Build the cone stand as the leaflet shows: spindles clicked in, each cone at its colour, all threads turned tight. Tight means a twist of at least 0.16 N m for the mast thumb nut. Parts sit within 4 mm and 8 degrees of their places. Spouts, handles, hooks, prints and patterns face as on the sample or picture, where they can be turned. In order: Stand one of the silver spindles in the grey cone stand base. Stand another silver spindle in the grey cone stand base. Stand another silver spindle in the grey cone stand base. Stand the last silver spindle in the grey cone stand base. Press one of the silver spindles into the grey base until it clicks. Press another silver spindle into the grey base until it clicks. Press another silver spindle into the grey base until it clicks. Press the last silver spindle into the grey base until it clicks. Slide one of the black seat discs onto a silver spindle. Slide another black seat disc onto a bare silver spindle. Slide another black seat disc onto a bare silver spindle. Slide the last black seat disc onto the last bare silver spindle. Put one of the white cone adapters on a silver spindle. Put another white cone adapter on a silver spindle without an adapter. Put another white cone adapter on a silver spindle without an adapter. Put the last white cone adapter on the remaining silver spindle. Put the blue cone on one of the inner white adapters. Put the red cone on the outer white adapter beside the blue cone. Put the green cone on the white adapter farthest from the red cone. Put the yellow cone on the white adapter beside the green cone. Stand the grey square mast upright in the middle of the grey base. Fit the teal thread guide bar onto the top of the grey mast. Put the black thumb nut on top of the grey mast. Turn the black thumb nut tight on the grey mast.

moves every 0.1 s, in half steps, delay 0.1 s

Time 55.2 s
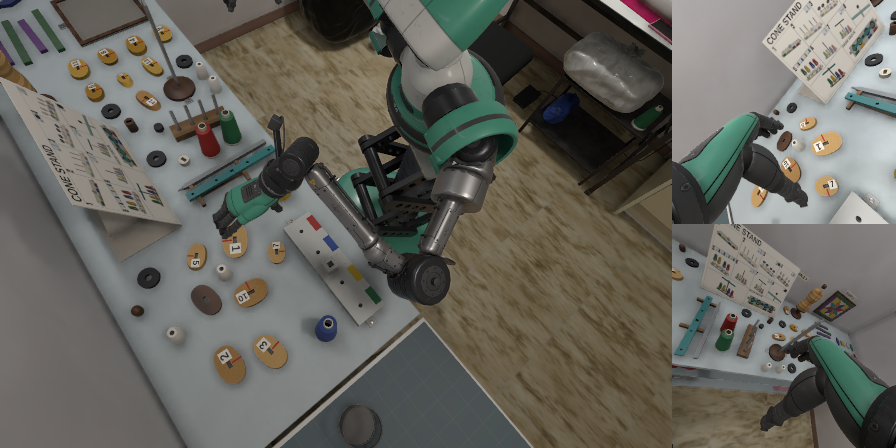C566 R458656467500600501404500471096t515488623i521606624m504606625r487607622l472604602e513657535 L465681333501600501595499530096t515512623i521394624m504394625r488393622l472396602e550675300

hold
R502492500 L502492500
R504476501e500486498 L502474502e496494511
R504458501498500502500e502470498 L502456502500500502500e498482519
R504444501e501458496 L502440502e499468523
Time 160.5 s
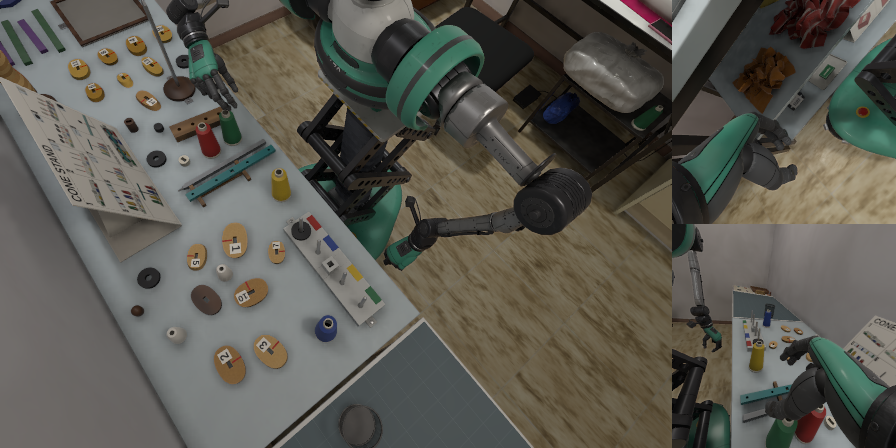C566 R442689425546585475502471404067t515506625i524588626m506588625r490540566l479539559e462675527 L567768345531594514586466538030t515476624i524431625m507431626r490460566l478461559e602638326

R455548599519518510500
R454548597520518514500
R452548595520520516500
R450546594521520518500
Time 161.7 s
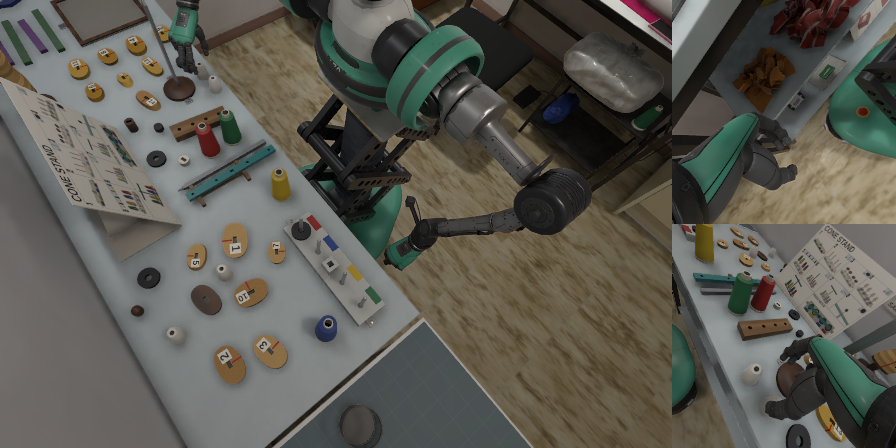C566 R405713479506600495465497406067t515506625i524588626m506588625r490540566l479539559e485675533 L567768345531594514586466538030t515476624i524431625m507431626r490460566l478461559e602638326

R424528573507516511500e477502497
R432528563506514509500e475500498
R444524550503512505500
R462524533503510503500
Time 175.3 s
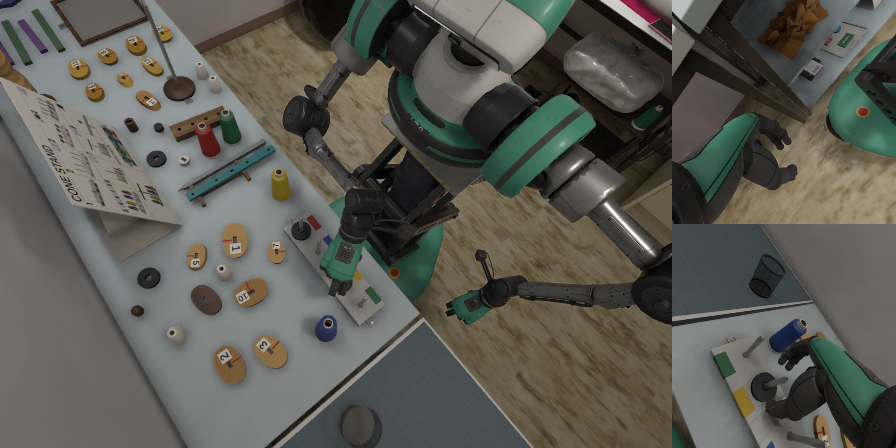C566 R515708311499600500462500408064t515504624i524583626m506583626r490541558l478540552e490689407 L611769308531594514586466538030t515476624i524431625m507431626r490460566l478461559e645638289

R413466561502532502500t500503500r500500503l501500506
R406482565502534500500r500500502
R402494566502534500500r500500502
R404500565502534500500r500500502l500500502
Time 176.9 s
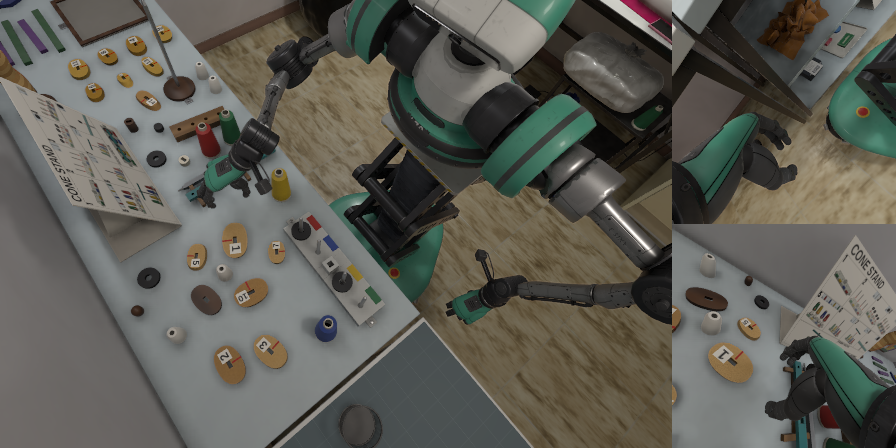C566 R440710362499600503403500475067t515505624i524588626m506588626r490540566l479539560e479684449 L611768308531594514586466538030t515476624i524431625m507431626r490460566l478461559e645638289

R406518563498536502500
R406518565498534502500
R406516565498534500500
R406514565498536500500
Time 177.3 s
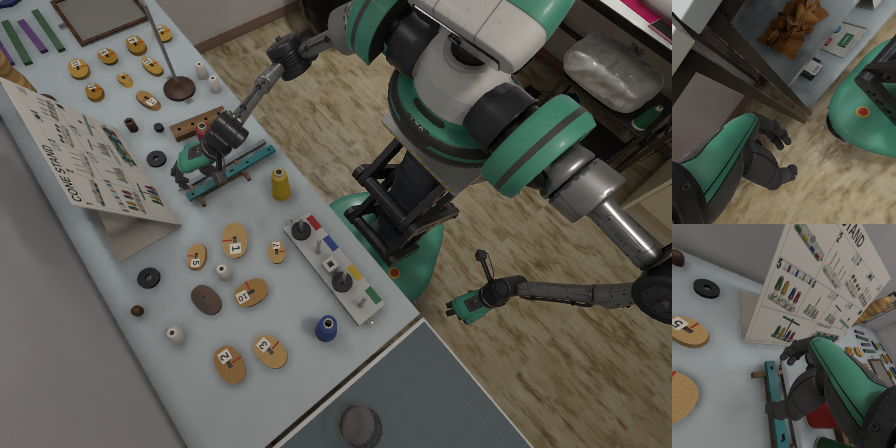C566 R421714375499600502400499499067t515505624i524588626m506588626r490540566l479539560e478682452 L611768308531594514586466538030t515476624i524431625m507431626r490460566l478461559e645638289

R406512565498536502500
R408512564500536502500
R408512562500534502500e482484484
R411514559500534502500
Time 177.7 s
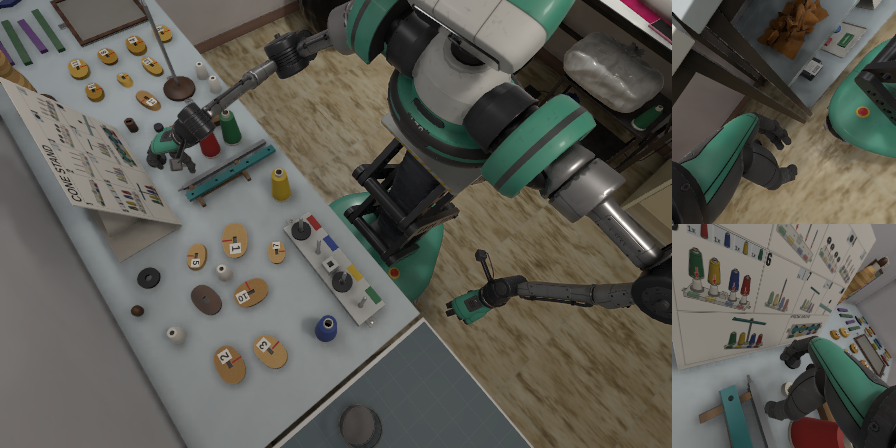C566 R402716388499600501403499524067t515505624i524588626m506588626r490540566l479539560e476680449 L611768308531594514586466538030t515476624i524431625m507431626r490460566l478461559e645638289

R422516553500530502500
R438518541498524502500
R457516528500518502500
R475516516500512502500
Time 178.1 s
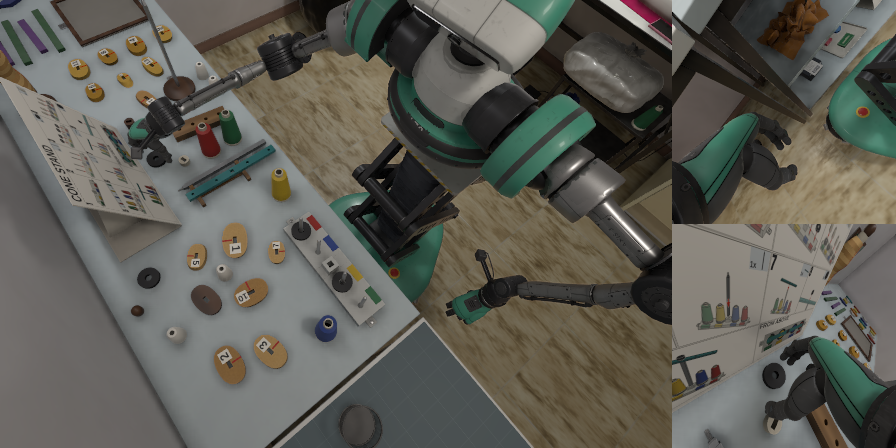C566 R387720398499600501410499543067t515505624i524588626m506588626r490540566l479539560e473678444 L611768308531594514586466538030t515476624i524431625m507431626r490460566l478461559e645638289

R489512507
R497506503
R500502500
hold
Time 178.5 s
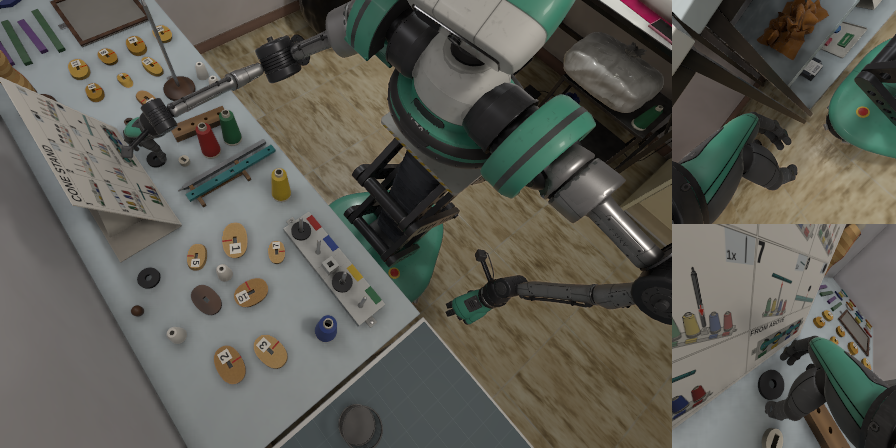C566 R384722399499600501411498546067t515505624i524588626m506588626r490540566l479539560e473678443 L611768308531594514586466538030t515476624i524431625m507431626r490460566l478461559e645638289

R500500500500502500500
hold
hold
hold
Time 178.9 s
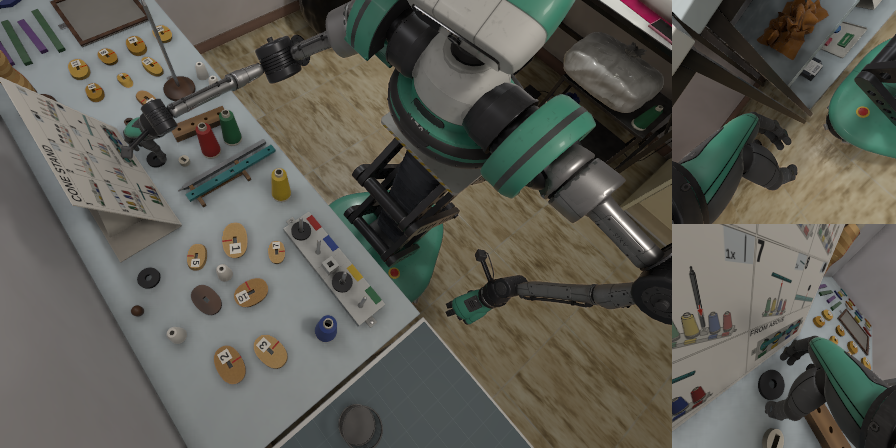C566 R384722399499600501412498547067t515505624i524588626m506588626r490540566l479539560e473678443 L611768308531594514586466538030t515476624i524431625m507431626r490460566l478461559e645638289

R503516503
R502532508
R502536508
R501526504
R502522502
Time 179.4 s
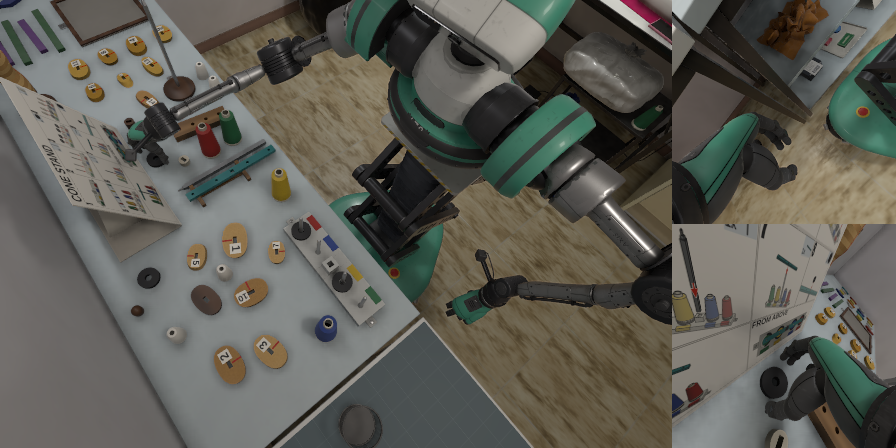C566 R385727400499600501412498547067t515505624i524588626m506588626r490540566l479539560e474679443 L611768308531594514586466538030t515476624i524431625m507431626r490460566l478461559e645638289

R500518500
R500512500
hold
hold
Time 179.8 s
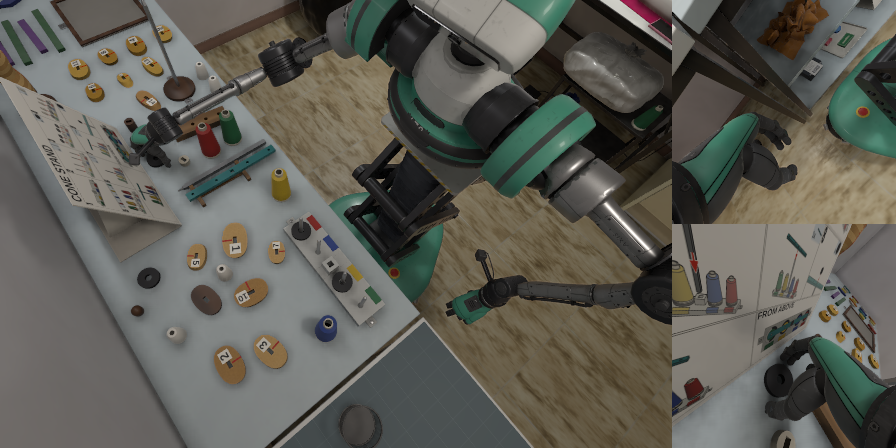C566 R385731400499600501412498547067t515505624i524588626m506588626r490540566l479539560e474680442 L611768308531594514586466538030t515476624i524431625m507431626r490460566l478461559e645638289

R498502500t499505500i500496500m500495500
hold
Ri500496500
Rt500505500i500496500m500495500
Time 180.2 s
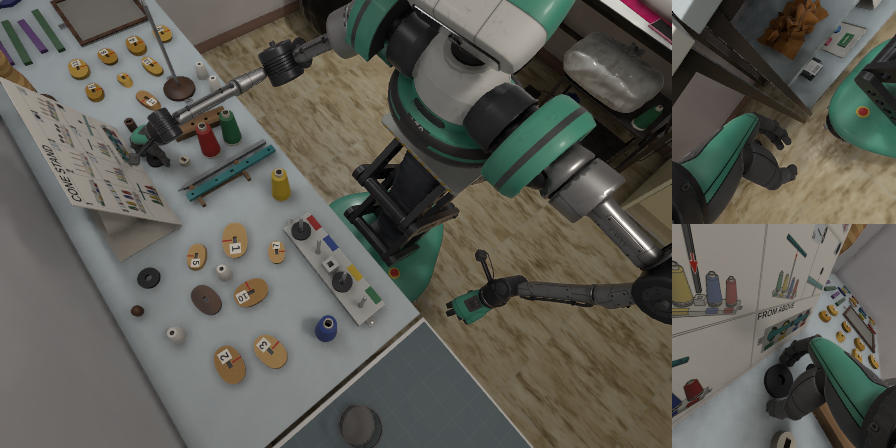C566 R384730400499600501412498547061t515508624i524584626m506584626r490540566l479539560e474680442 L611768308531594514586466538030t515476624i524431625m507431626r490460566l478461559e645638289

Ri500496500m500495500
Rt500505500i500495500m500495500
R498502502i500495500m500495500
Rt500505500i500495500m500494500
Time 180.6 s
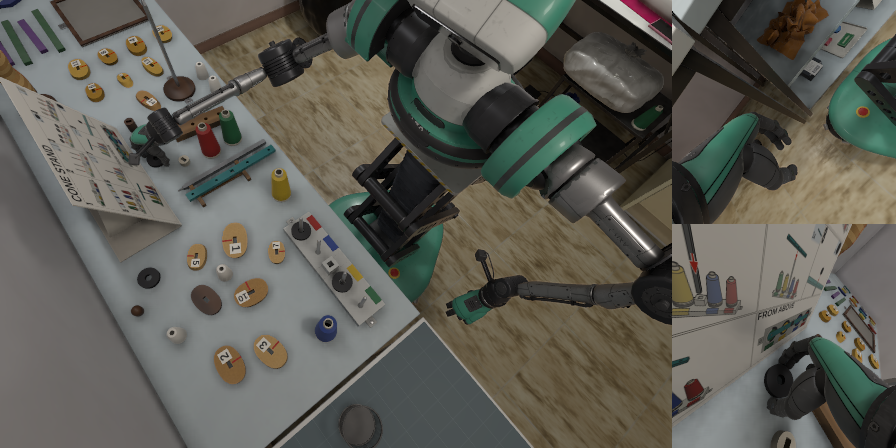C566 R384730400499600501412498547052t515511624i524579626m506579626r490540566l479539560e474680442 L611768308531594514586466538030t515476624i524431625m507431626r490460566l478461559e645638289

Ri500495500
Rt500505500i500494500m500494500
Rt501500500i500494500m500499500
R500502500t501504499i500498499m500498499
Rt501510499i499497499m500497499r500500498l500500498
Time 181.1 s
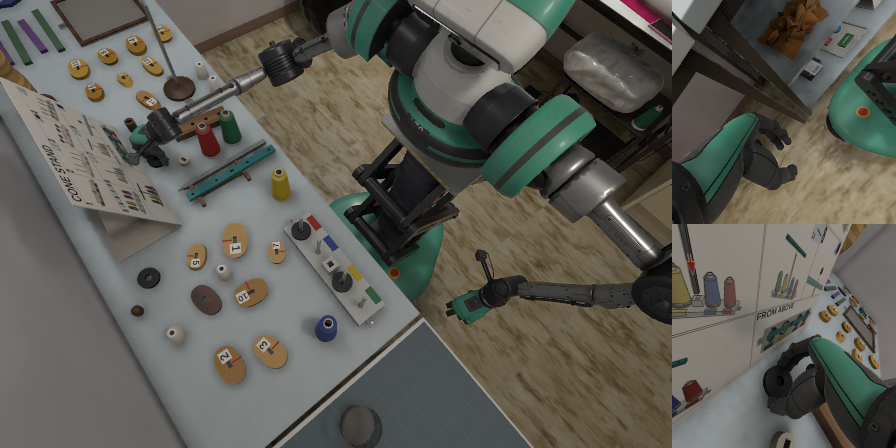C566 R384730401499600501412498547047t515512624i524574626m506575626r490540566l479539560e474680442 L611768308531594514586466538030t515476624i524431625m507431626r490460566l478461559e645638289

R505490497500496500500t501516498i499495498m500495498r500500497
R514466491500490500500i499495499l501500497
R533452476500482500500i499493499m500493498r500500497
R558452456500474500500i499492499r500500497l501501498e508500537
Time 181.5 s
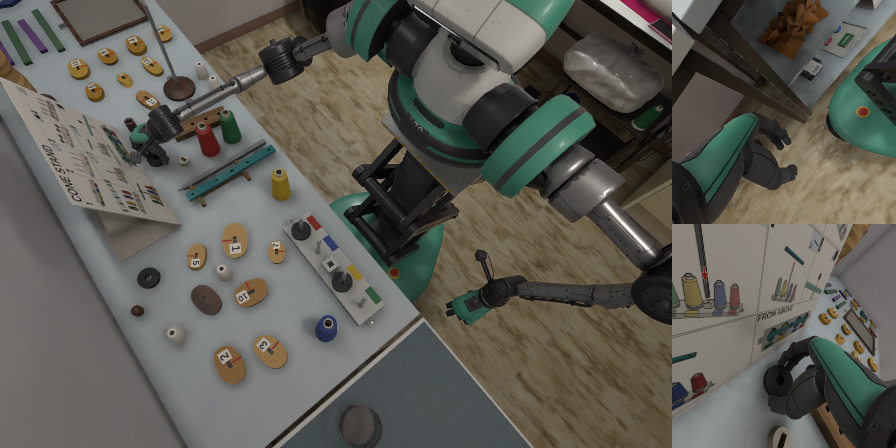C566 R387725398498600501409498541045t515514624i524575625m506575625r490540563l479539557e475680445 L611768308531594514586466538030t515476624i524431625m507431626r490460566l478461559e645638289

R579466441500468498500l500500498e512504536
R590472434500466498500r500500497l500500498e515506527
R593480431500466498500e515510519
R595482429500466498500t500514499r500501497l500501498e513510511
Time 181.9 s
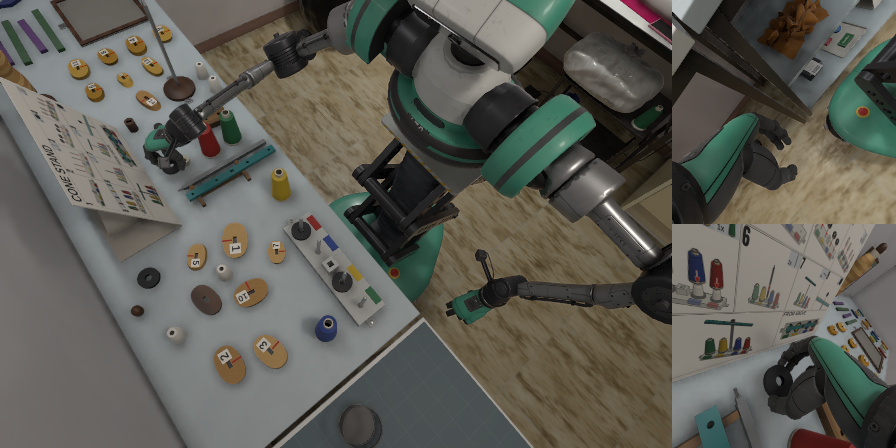C566 R404719386498600501402498520045t515514624i524574625m506574625r491540559l479540554e477681452 L611768308531594514586466538030t515476624i524431625m507431626r490460566l478461559e645638289

R595486429501464496500
R593484430501464496500
R593484430499464496500r499501498l500501498
R595484429499464496500
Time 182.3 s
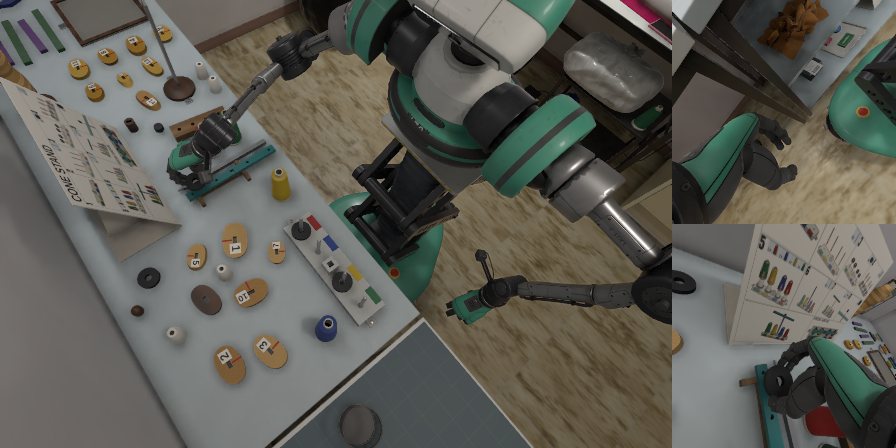C566 R423716372500600501400500495045t514514625i524574625m506574625r490541557l479541553e479683451 L611768308531594514586466538030t515476624i524431625m507431626r490460566l478461559e645638289

R595484429500464498500
R593484431500466498500r500502499e501508477
R593482431498466498500
R593480431497464497500
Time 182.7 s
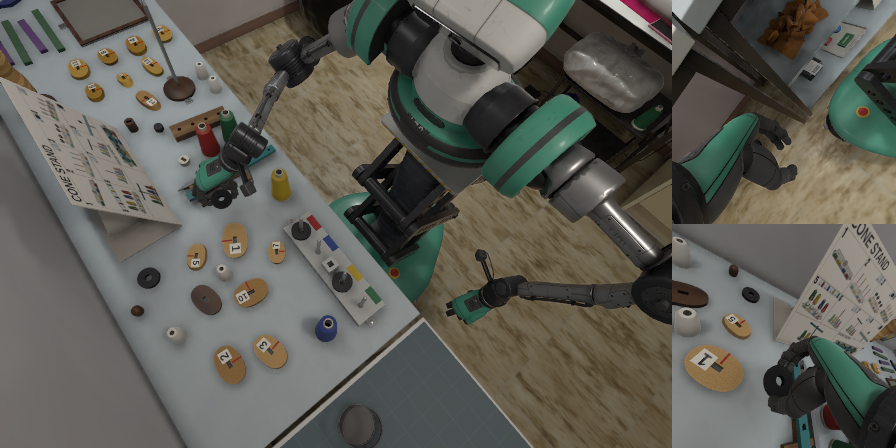C566 R443713358500600501404501471045t514514625i524574625m506574625r490543556l478542551e480685447 L611768308531594514586466538030t515476624i524431625m507431626r490460566l478461559e645638289

R595482431499464496500
R593480431500464498500
R593480431498464500500
R593480431498464500500
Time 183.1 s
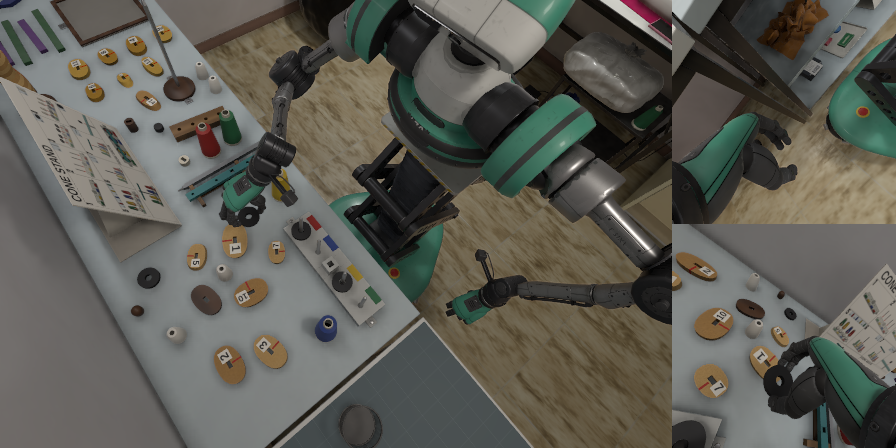C566 R462709344501600501415501448045t514514625i524574625m506574625r490543556l478541551e481688438 L611768308531594514586466538030t515476624i524431625m507431626r490460566l478461559e645638289

R593480433498464500500e502504448
R593480433498462500500e502500444
R593480433498462500500
R593480433498462500500
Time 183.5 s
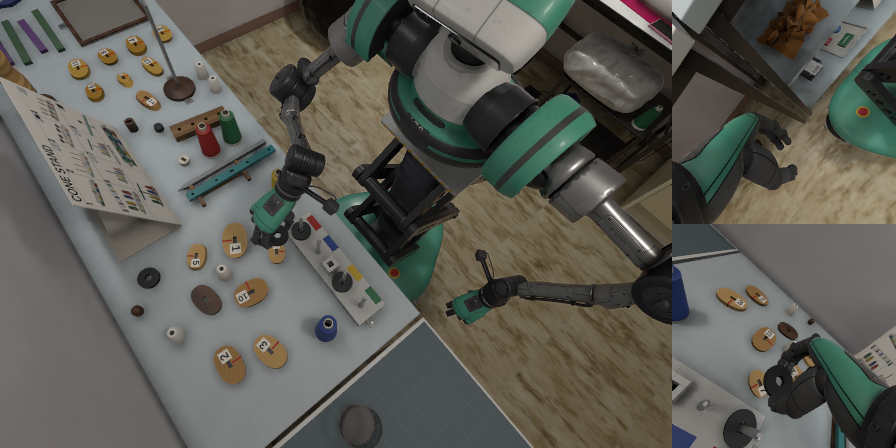C566 R481706331500600500431500428045t514514625i524574625m506574625r490543556l478541551e482689426 L611768308531594514586466538030t515476624i524431625m507431626r490460566l478461559e645638289

R595480433498462500500
R596480435498462500500
R596480435498462500500
R594482435498462500500
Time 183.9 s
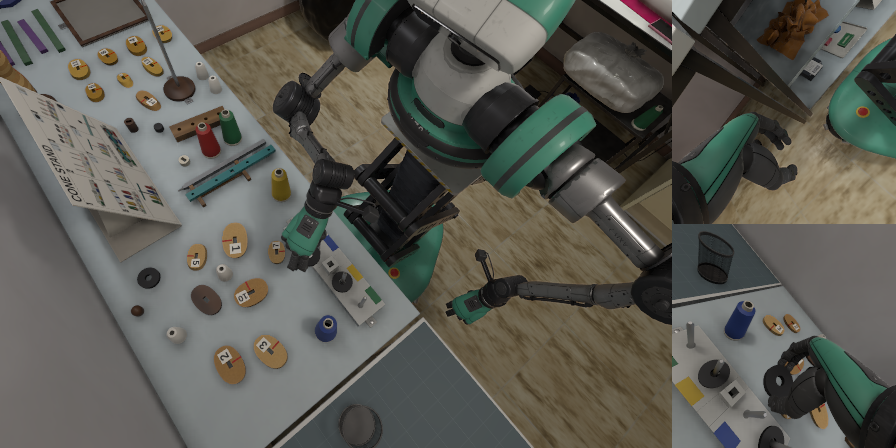C566 R500702317500600499452499412045t514514625i524574625m506574625r490543556l478541551e486688413 L611768308531594514586466538030t515476624i524431625m507431626r490460566l478461559e645638289

R594484435498464500500e521484432
R594488435498464500500e523482431
R589492439498466500500
R576498448500470500500
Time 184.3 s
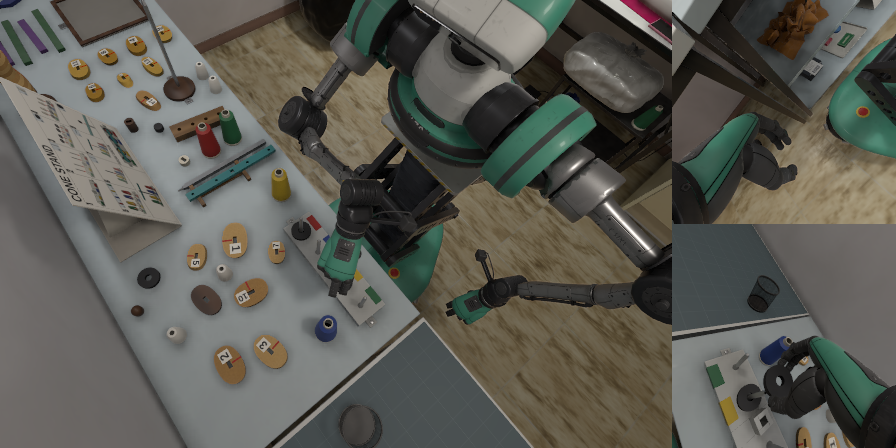C566 R519699304499600499476499403045t514514625i524574625m506574625r490543556l478541551e491685399 L611769308531594514586466538030t515476624i524431625m507431626r490460566l478461559e645638289

R559500460500478500500
R539508475498484498500
R521510485498490498500
R509510494
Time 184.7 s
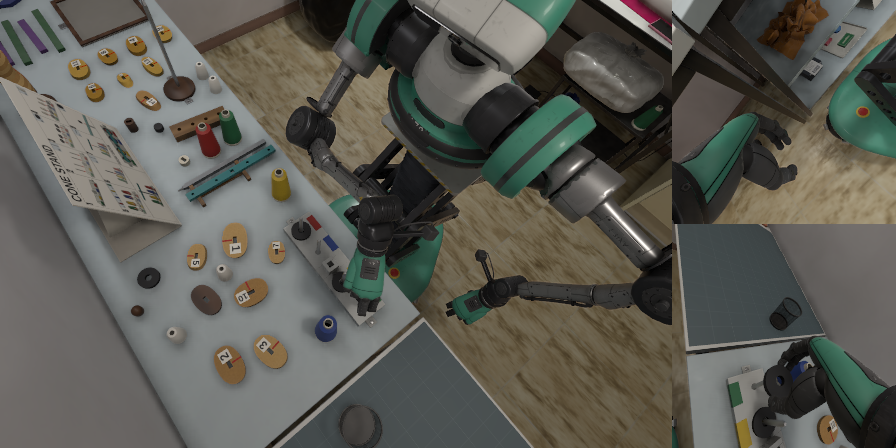C566 R529701298499600499489498401045t514514625i524574625m506574625r490543556l478541551e495684393 L611768308531594514586466538030t515476624i524431625m507431626r490460566l478461559e645638289

R502504498500498500500
hold
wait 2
R500500502
hold
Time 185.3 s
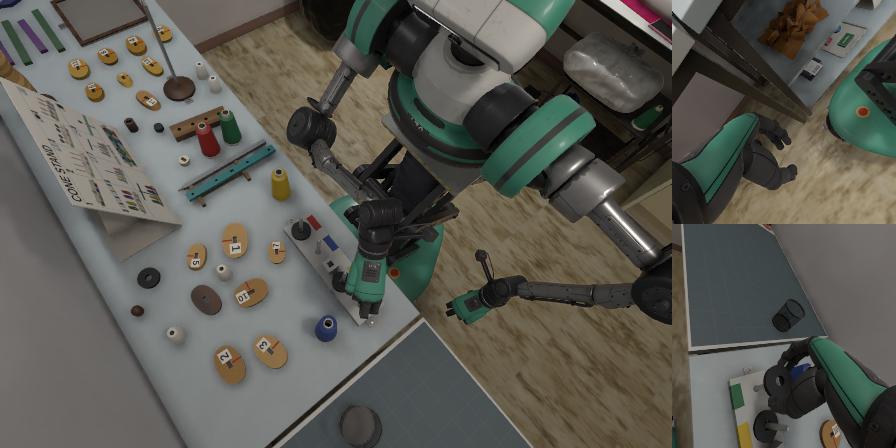C566 R529701298499600499489498401045t514514625i524574625m506574625r490543556l478541551e495684393 L611768308531594514586466538030t515476624i524431625m507431626r490460566l478461559e645638289

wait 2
R499508496504500499500e495492495
R498520492508500498500e492486492
R499534494e487486497
R500548498e492500508
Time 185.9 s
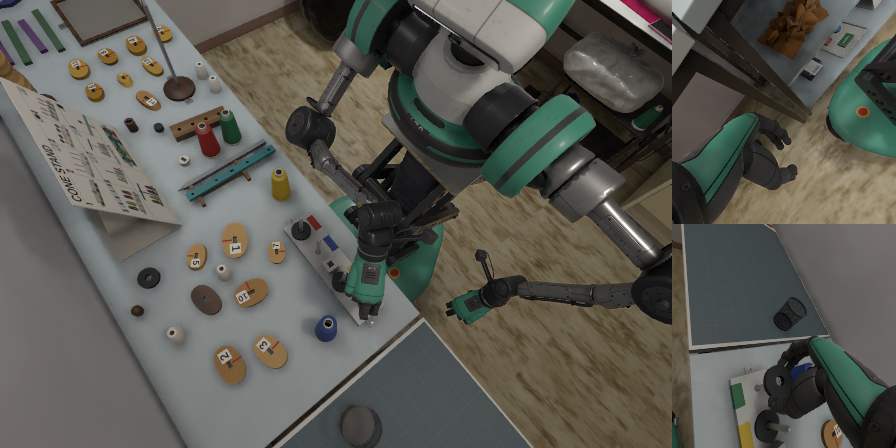C566 R529704297500600502489502401045t514514625i524574625m506574625r490543556l478541551e494682392 L611768308531594514586466538030t515476624i524431625m507431626r490460566l478461559e645638289

R500564500
R500574500
R500570500
R500558500
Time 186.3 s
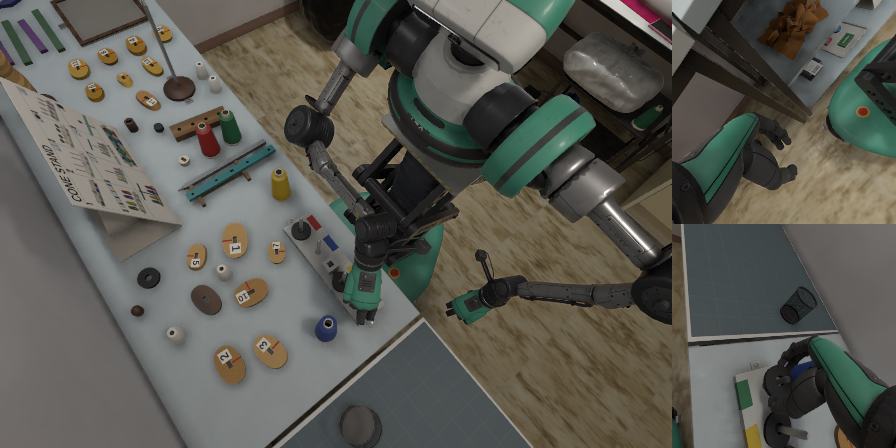C566 R529717297500600502490502401045t514514625i524574625m506574625r490543556l478541551e495686395 L611768308531594514586466538030t515476624i524431625m507431626r490460566l478461559e645638289

R500542500
R500528502
hold
hold
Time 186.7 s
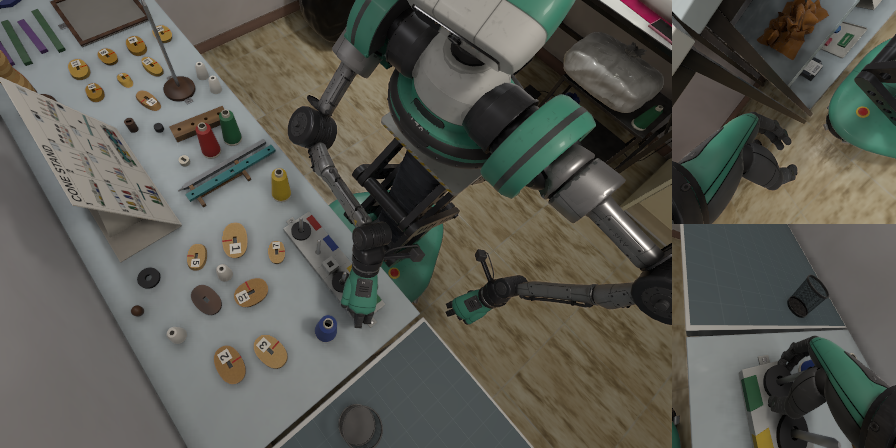C566 R529725297500600502490502401045t514514625i524574625m506574625r490543556l478541551e496688397 L611768308531594514586466538030t515476624i524431625m507431626r490460566l478461559e645638289

R500500500
hold
Ri500493499m500494499
Rt501507500i500497500m500497500
R500498500t500501500i499500500m500499500
Rt500499500i500501500m500501500
R500498500t500499500i500502500m500502500
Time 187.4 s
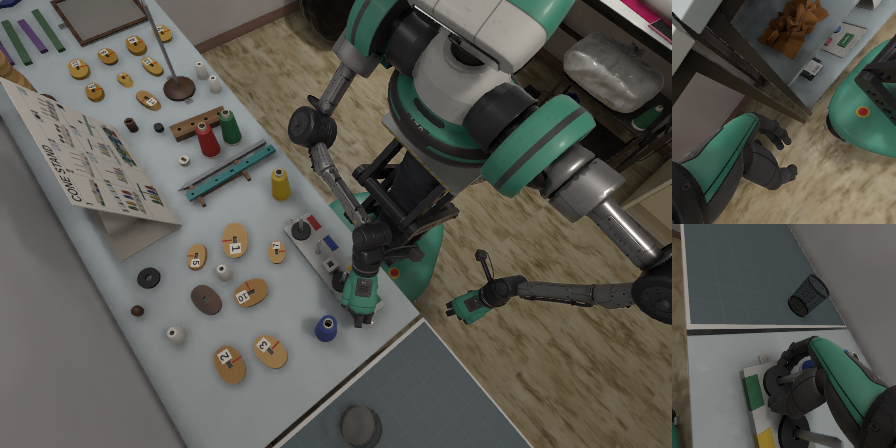C566 R529725297500600502489502401047t514513625i524575625m506574625r490543556l478541551e496688397 L611768308531594514586466538030t515476624i524431625m507431626r490460566l478461559e645638289

R500482500t500498500i500502500m500503500
R500456500t500498500i500503500m500503500
R498426500t500493500i500510500m500510500r500498504l500499501
R496404501i500511500m500511500r500499504l500498505
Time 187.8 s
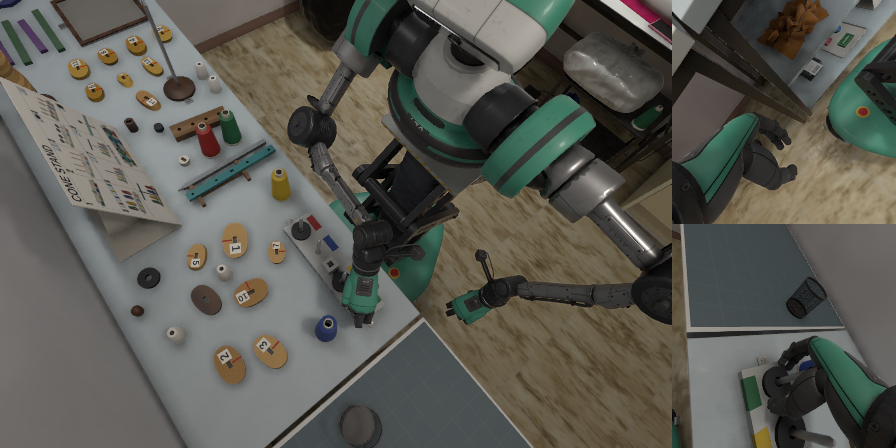C566 R529719297500600502489502401052t514510625i524577625m506578625r490543556l478541551e495686396 L611768308531594514586466538030t515476624i524431625m507431626r490460566l478461559e645638289

R475402506500502500500t501496500r500498507l500499504e473466488
R439424518l500499503
R405452524500502500500r500500503l501499503
R387474526498502498500r500500502
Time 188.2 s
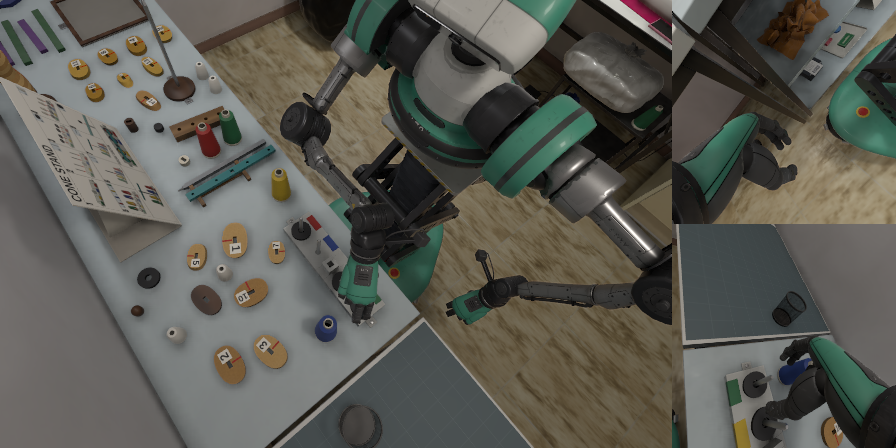C566 R521702299500600502488502401067t515505625i524587625m506588625r490541563l478540556e488680397 L611769308531594514586466538030t515476624i524431625m507431626r490460566l478461559e645638289

R384482521498504498500r500500502l501499503
R383484517
R383482510500506500500r500500502
R383482508500506502500l500501501
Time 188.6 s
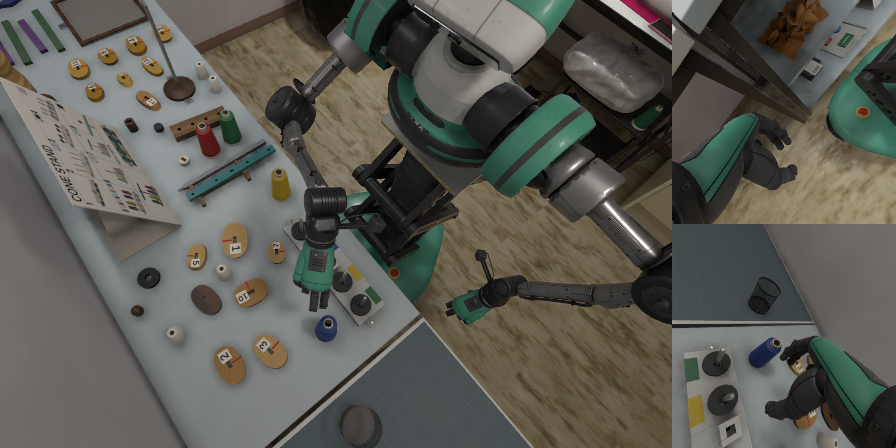C566 R497698303501600500486500401067t515505625i524588625m506588625r490541565l479538559e480678405 L611768308531594514586466538030t515476624i524431625m507431626r490460566l478461559e645638289

R387482509500506502500
R394482512500506502500
R411486514500506500500
R431488512
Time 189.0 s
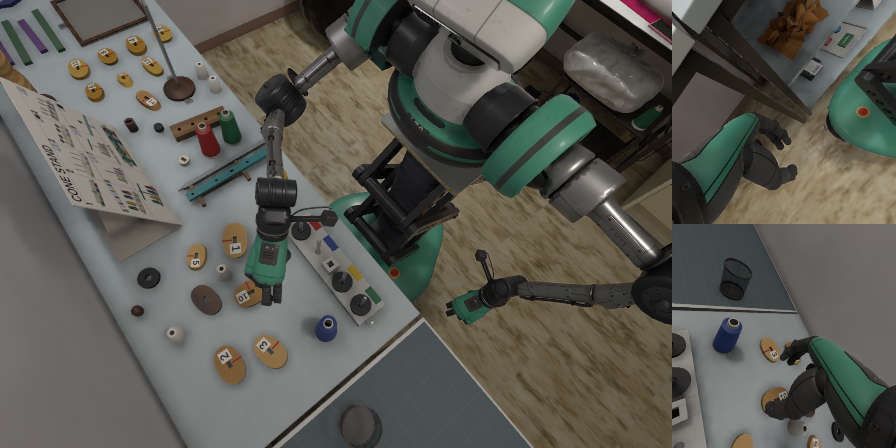C566 R475695305500600501482501402067t515505625i524588625m506588625r490541566l479539560e475674408 L611768308531594514586466538030t515476624i524431625m507431626r490460566l478461559e645638289

R457494508
R482498502500502502500
Rr500499500
R502498500
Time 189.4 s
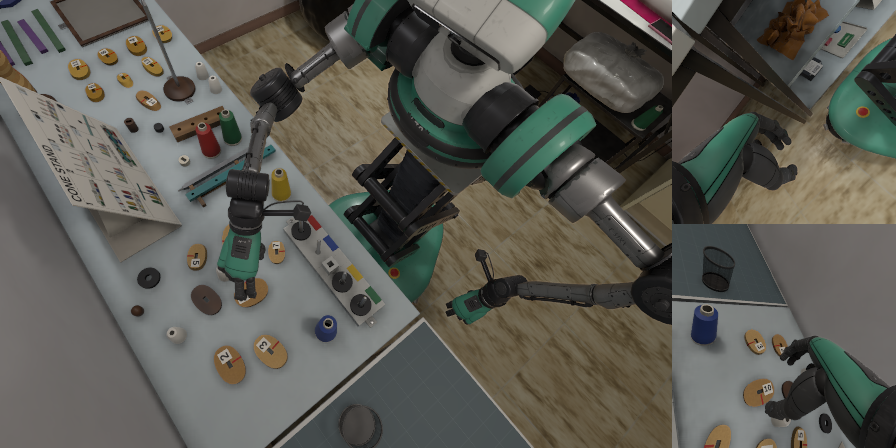C566 R467694306500600501480501402067t515505625i524588625m506588625r490541566l479539560e474673409 L611768308531594514586466538030t515476624i524431625m507431626r490460566l478461559e645638289

hold
R500500500 L500500500
R500512500e500514500 L500508502e497510497
R500530500e501540496 L502524502e492524494
